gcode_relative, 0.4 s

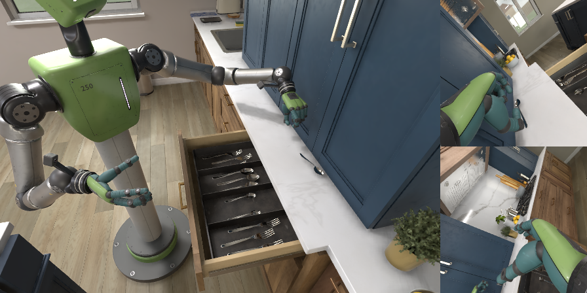R 462 -112 401, 39 90 17, 92 -38 -11, 96, tips 15 -12 123, 21 106 124, 4 106 125, -13 107 122, -28 104 102. L 600 459 301, 34 -24 -91, -74 53 -42, 21, tips 17 -22 106, 17 -73 107, 6 -43 74, -10 -40 66, -21 -39 59. Camera 900 -269 866, -51 54 -67, 74 68 -1

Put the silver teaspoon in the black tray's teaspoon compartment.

T2 G91 G1 X33.2 Y1.5 Z-24.6 A19.6 B-3.8 C-9.6 S21.5
